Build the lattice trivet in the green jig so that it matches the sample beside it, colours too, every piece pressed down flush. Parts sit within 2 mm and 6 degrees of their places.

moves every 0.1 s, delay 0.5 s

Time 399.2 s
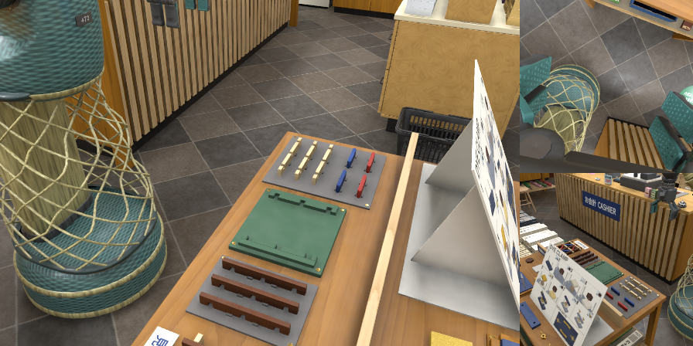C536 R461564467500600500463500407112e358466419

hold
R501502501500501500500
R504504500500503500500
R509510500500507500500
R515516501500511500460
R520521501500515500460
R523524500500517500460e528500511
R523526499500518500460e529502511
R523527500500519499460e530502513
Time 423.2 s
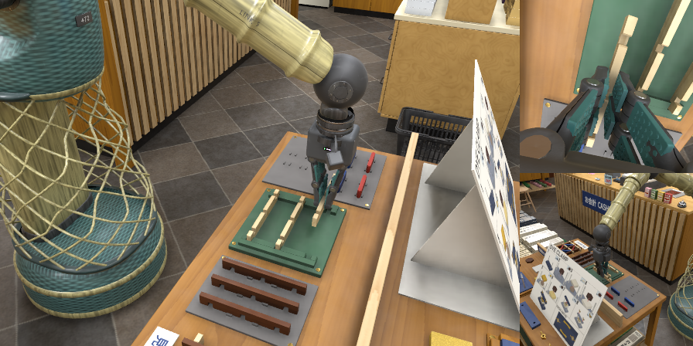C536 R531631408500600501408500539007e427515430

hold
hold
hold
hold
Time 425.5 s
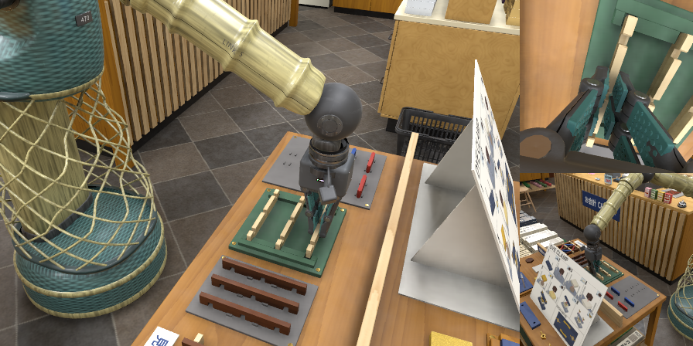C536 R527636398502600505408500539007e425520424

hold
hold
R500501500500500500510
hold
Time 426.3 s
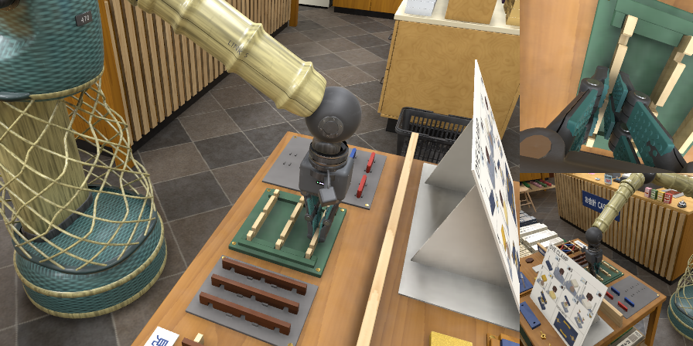C536 R527638398501600500408501539011e427520426

hold
R500495501
R500490501
R499482500500499500500e495492498
R498478498500498500510e492490496
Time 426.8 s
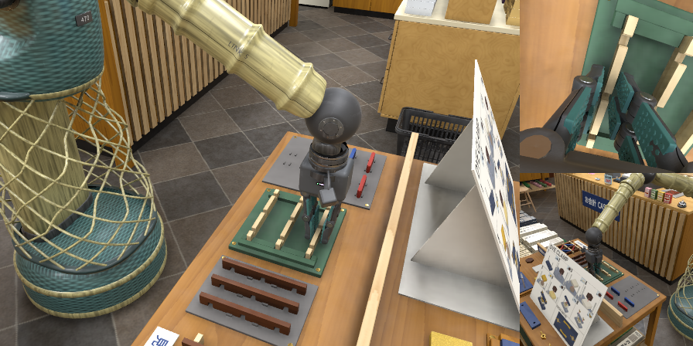C536 R527639398501600500408501539017e427520426

R494481495500495500500
R490488491500491501500
R486494487500486501500
R483498485500483500500
R481499483500482500500
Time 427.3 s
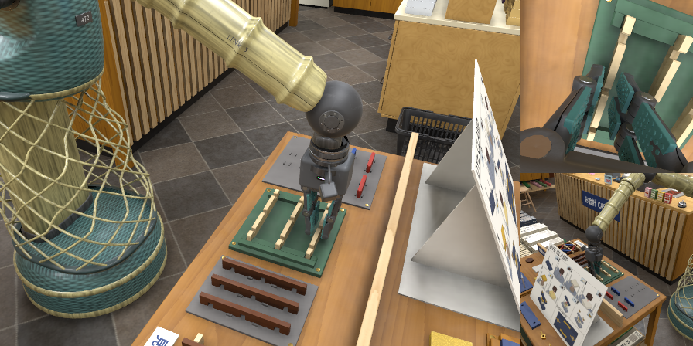C536 R527633398501600500408501538017e424516425

R481498482500481500500
R481498483500481500500
R481498483500482500500e479502481
R481499482500482500500
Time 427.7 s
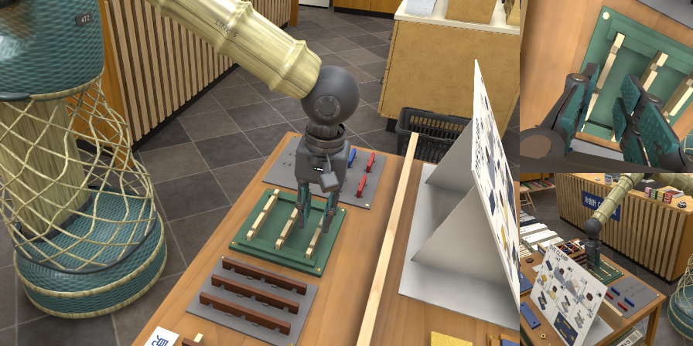C536 R522629394500600500403500523027e419514421

R480500482500481501500
R481499483500481501500
R481498484500482500500
R481498483500482500500
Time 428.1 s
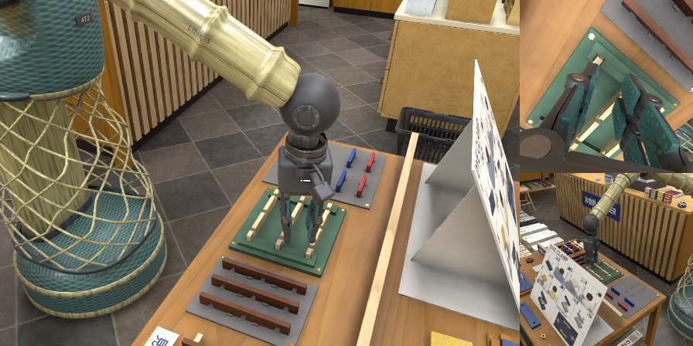C536 R514628386501600501400501495027e410514413

R480498482500481500500
R481498483500481500500
R481498483499481500500e479504486
R481498483499481500500
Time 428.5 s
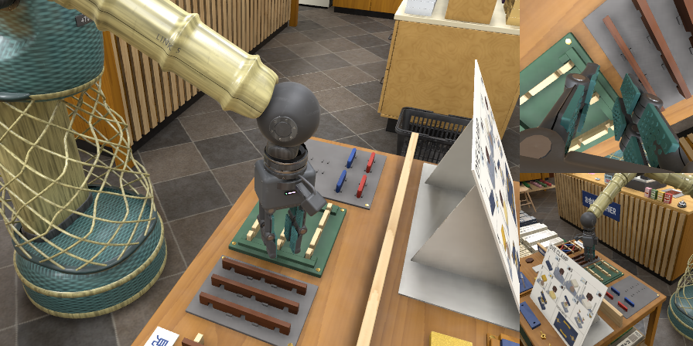C536 R506628378500600501406500467027e402514407

R480498482500482501500
R481498483500482501500
R482498484500481500500
R481498484500482500500
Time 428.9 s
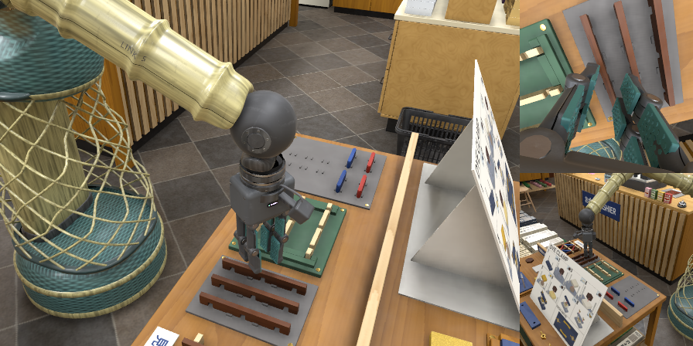C536 R497628370500600501419501441027e394515401

R483498484500484500500
R487499488500487500500e486505492
R491499492500491500500e489506493
R495499496500495500500
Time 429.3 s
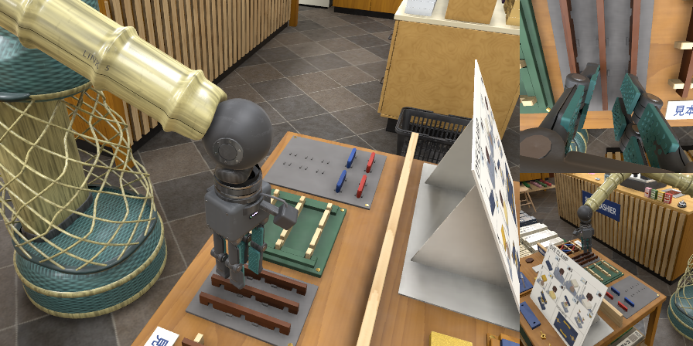C536 R488627362500600501442500419027e385517396

R498499499
hold
hold
R502501500
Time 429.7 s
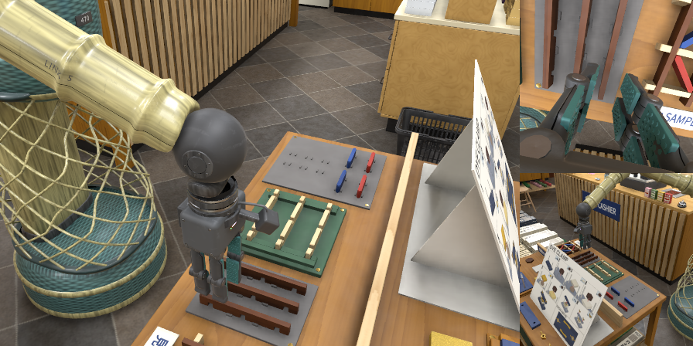C536 R483627356500600501458501409027e379519392

R505503500
R511507499
R515510499
R518513499
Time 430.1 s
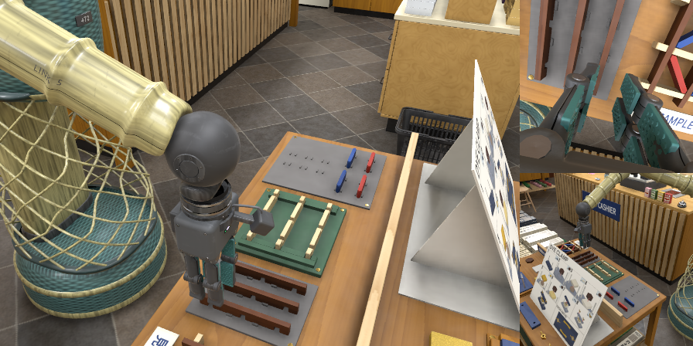C536 R482627356500600501461501408027e378519392

R518514498
R515515499
R511515499
R506512500
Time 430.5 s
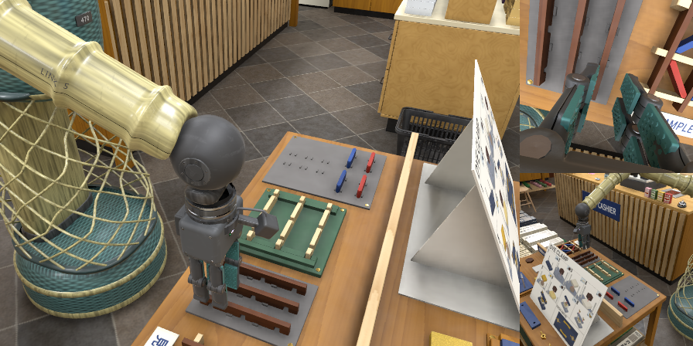C536 R485629355500600501461501408027e384522393

R502507501
R500503500
hold
hold
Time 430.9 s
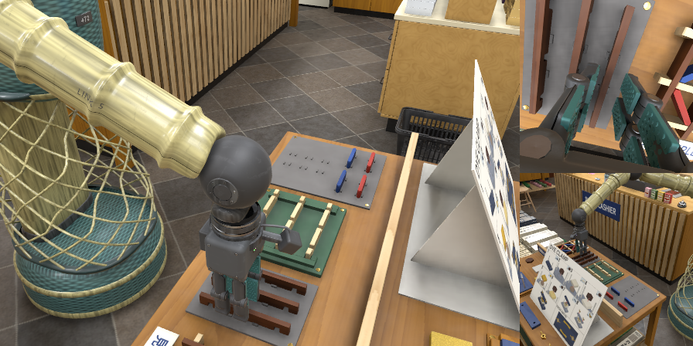C536 R492636354499600501460501408027e392528395

R500499501499500500472
hold
hold
hold
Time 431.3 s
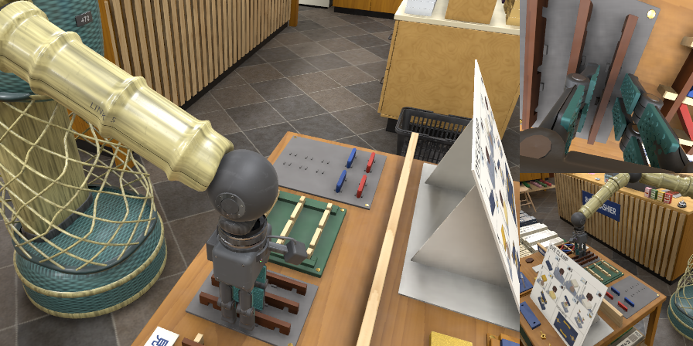C536 R493639354500600501460501408027e393529396

hold
hold
R500495501
R500491501
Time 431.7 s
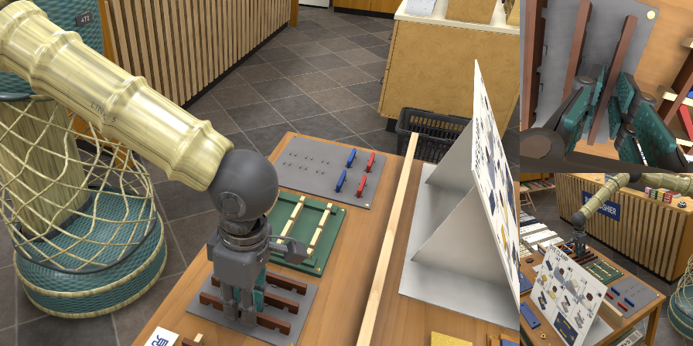C536 R493639354500600500461500408007e393529396

R500483501e495494499
R501478503e494492499
R504479510
R508485520
R513492531
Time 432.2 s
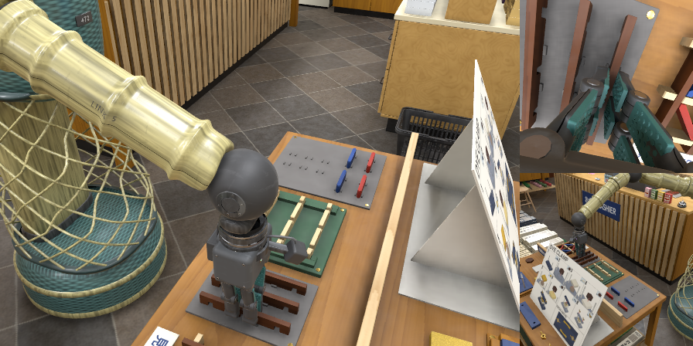C536 R493638354500600500460500408007e392528396

R517497540
R519502546e514492511
R521502548e515493512
R520502546e517495512
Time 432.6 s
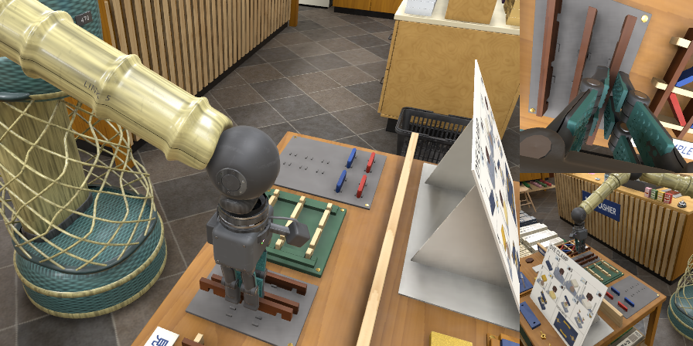C536 R494630357500600500460500408007e391523396

R518501542
R513502532
R509501521
R504500511501499500500
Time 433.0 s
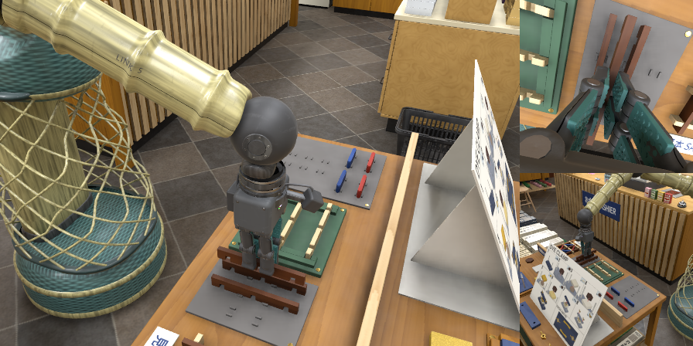C536 R503629377500600500460500408007e397519401

hold
R500499500
hold
hold
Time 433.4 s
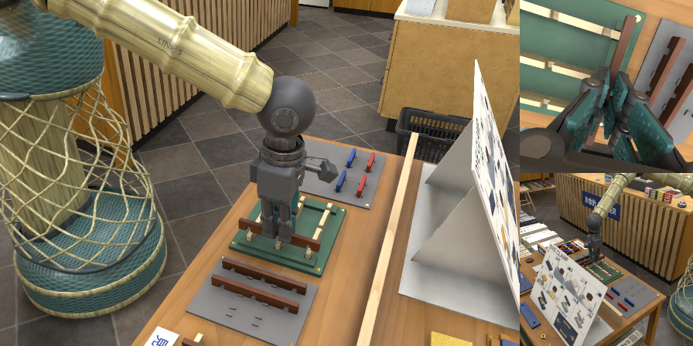C536 R509630391500600500460500408007e403517406

R500500501
hold
R500501500
R500503500
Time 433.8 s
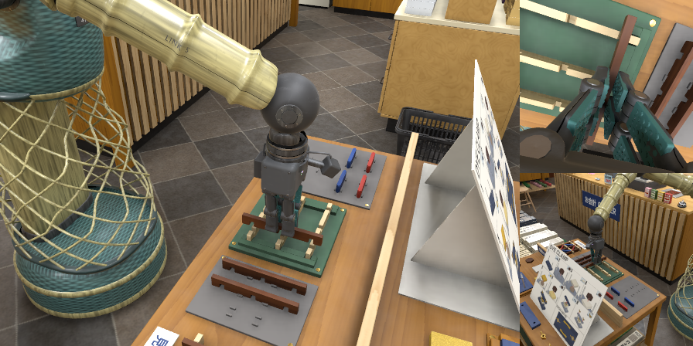C536 R509630392500600501461500408007e403517406

R500507500500501500500
R499509499
R500510500
R500510500
R500510501
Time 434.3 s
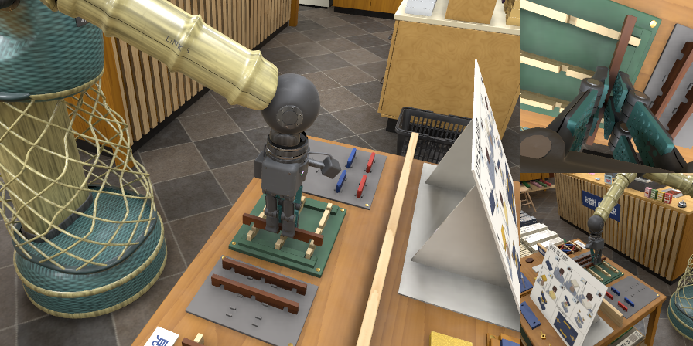C536 R509631392500600501461500408007e404517406

R500508501
R500505501
hold
hold
